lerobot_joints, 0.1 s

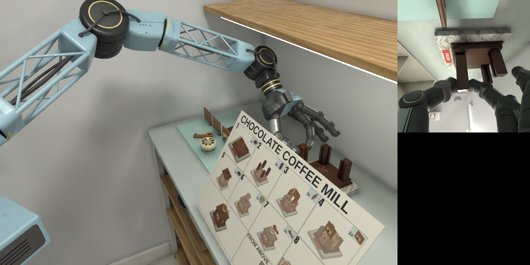R joints -3 68 -49 67 -2 62 17, 751 -477 914, -37 -63 -69, 79 -60 12, 16, tips 0 -23 175, 30 95 176, 0 17 177, -30 95 176. Torso joints 472. Base. Camera -17 -640 1438, 71 47 -52, 51 -85 -8
{"j1.pos": -2.7, "j2.pos": 68.4, "j3.pos": -49.3, "j4.pos": 66.9, "j5.pos": -1.6, "j6.pos": 61.6, "j7.pos": 17.5, "grip.pos": 11, "thumb_x.pos": 0.0, "thumb_y.pos": -22.7, "thumb_z.pos": 175.3, "index_x.pos": 30.3, "index_y.pos": 94.5, "index_z.pos": 175.7, "middle_x.pos": 0.0, "middle_y.pos": 17.0, "middle_z.pos": 177.4, "ring_x.pos": -30.3, "ring_y.pos": 95.0, "ring_z.pos": 175.9, "t1.pos": 472.2, "forward.pos": 0.0, "left.pos": 0.0, "turn_left.pos": 0.0}

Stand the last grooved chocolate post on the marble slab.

{"j1.pos": -2.2, "j2.pos": 68.5, "j3.pos": -48.9, "j4.pos": 66.8, "j5.pos": -1.1, "j6.pos": 61.4, "j7.pos": 17.5, "grip.pos": 1, "thumb_x.pos": 0.0, "thumb_y.pos": -11.8, "thumb_z.pos": 171.4, "index_x.pos": 30.3, "index_y.pos": 94.3, "index_z.pos": 175.9, "middle_x.pos": 0.0, "middle_y.pos": 1.2, "middle_z.pos": 171.5, "ring_x.pos": -30.3, "ring_y.pos": 94.8, "ring_z.pos": 176.0, "t1.pos": 472.2, "forward.pos": -0.2, "left.pos": 0.0, "turn_left.pos": 0.0}
